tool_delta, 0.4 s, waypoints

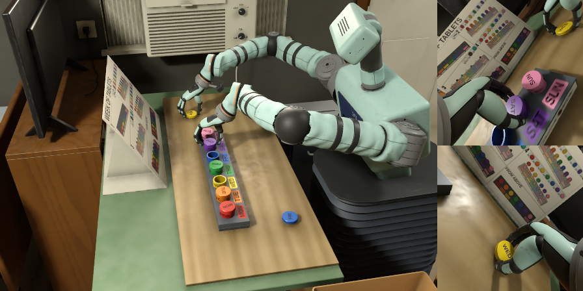R -110 846 1417, 0 100 0, -97 0 -25, 39, tips 12 13 105, 18 64 105, 3 64 105. L -36 809 1176, 1 100 0, 100 -1 -9, 39, tips 12 -12 105, 18 -64 105, 3 -63 105. Base. Camera 871, -1 57 82, 100 1 0

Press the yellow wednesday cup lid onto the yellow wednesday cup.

R500500501500500500484t501509499i499494499m500498499 L499502486500500500517t500509500i500489500m500489500 B500500500
